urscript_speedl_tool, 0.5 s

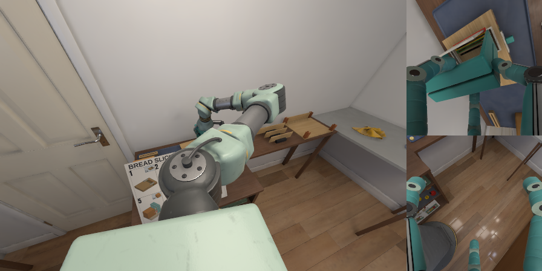R 413 299 -75, 38 67 64, 67 28 -69, 142, tips 0 -82 147, 71 41 147, -71 41 147. L 11 530 639, 1 96 30, 43 26 -87, 59, tips 0 36 146, 33 -19 146, -33 -19 146. Base. Head 80 40. Camera 709, 0 65 76, 100 0 0

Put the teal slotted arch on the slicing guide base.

speedl(in_tool([0.000, 0.000, 0.000, 0.00, 0.00, 0.00]), a=5) # right
rq_move(0) # right
set_thumb([0.000, 0.000, 0.000]) # right
set_index([0.000, 0.000, 0.000]) # right
set_middle([0.000, 0.000, 0.000]) # right
speedl(in_tool([-0.002, 0.007, 0.010, 0.00, 0.01, 0.00]), a=5) # left
rq_move(176) # left
set_thumb([0.000, 0.000, 0.000]) # left
set_index([0.000, 0.000, 0.000]) # left
set_middle([0.002, -0.002, 0.000]) # left
set_base([0.000, 0.000, 0.000])
set_head([0.00, 0.00])
